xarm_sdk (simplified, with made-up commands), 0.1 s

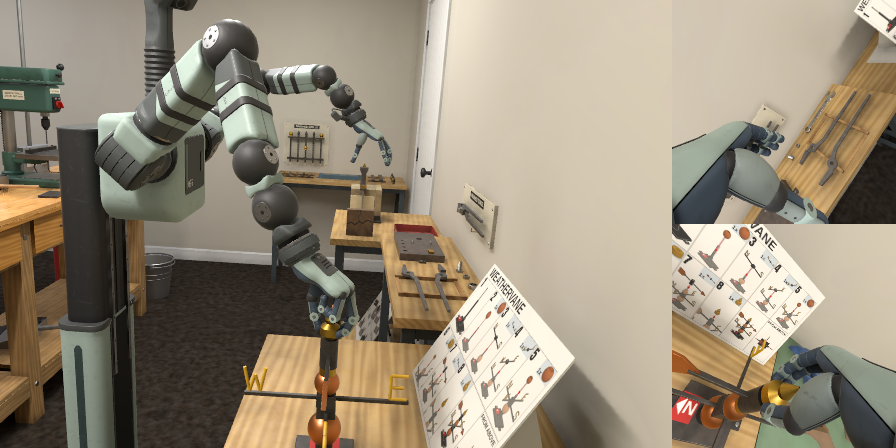R 475 -449 242, -2 1 -100, 94 -34 -2, 22, tips 12 21 104, 21 55 105, 6 57 106, -9 35 48. L 543 332 413, -1 0 -100, -98 17 1, 81, tips 13 10 103, 18 -89 104, 3 -89 105, -11 -90 102. Base. Camera 496 -1207 582, -3 97 -23, 100 4 5
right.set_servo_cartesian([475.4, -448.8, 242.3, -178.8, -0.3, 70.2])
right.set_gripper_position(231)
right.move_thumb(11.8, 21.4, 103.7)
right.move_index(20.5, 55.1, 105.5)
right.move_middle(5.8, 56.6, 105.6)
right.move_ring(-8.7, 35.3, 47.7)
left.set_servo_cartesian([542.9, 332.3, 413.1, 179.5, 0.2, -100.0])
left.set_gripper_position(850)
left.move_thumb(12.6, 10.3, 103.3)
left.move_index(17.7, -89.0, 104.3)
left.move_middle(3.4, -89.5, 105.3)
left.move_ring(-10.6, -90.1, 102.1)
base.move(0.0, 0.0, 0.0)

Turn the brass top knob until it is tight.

right.set_servo_cartesian([472.1, -447.7, 240.6, -178.4, 0.0, 44.7])
right.set_gripper_position(74)
right.move_thumb(14.8, 39.5, 98.0)
right.move_index(18.3, 43.1, 101.6)
right.move_middle(4.9, 42.7, 99.9)
right.move_ring(-8.7, 35.5, 47.2)
left.set_servo_cartesian([541.9, 332.8, 413.6, 179.6, 0.2, -100.0])
base.move(-0.1, 0.0, 0.0)
